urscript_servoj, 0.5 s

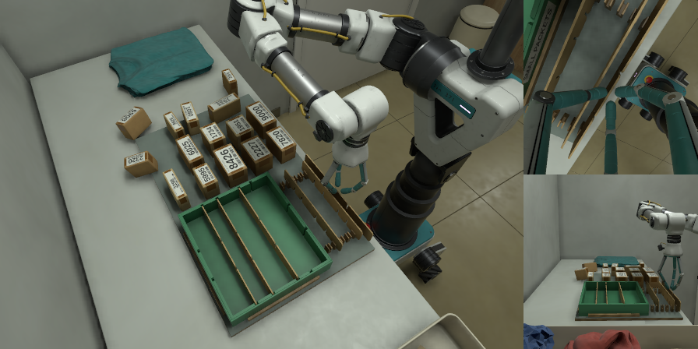R joints 114 34 -99 130 -80 82 94, 327 -46 81, -1 0 -100, -100 -1 1, 13, tips 0 -13 199, 11 7 199, -11 7 199. Torso joints 245. Base. Camera 751 301 875, -28 -50 -82, -87 50 -1
servoj([1.9813, 0.5924, -1.7268, 2.2723, -1.3941, 1.4329, 1.6429])
rq_move(236)
set_thumb([0.000, -0.013, 0.199])
set_index([0.011, 0.007, 0.199])
set_middle([-0.011, 0.007, 0.199])
set_torso([0.245])
set_base([0.000, 0.000, 0.0000])

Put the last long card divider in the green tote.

servoj([1.9627, 0.5891, -1.7406, 2.2771, -1.4226, 1.4219, 1.6517])
rq_move(242)
set_thumb([0.000, -0.010, 0.199])
set_index([0.008, 0.005, 0.199])
set_middle([-0.008, 0.004, 0.199])
set_base([0.000, 0.000, 0.0004])
